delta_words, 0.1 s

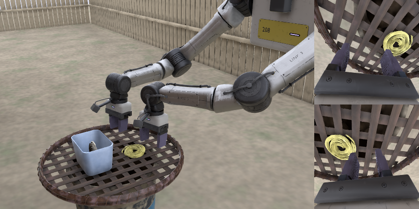R -166 558 1150, -6 100 -7, -75 0 66, 38. L -30 556 1029, -6 100 -7, -75 0 66, 70. Camera 1052, -1 38 93, 100 3 0

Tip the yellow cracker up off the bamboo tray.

R down 21 L down 22
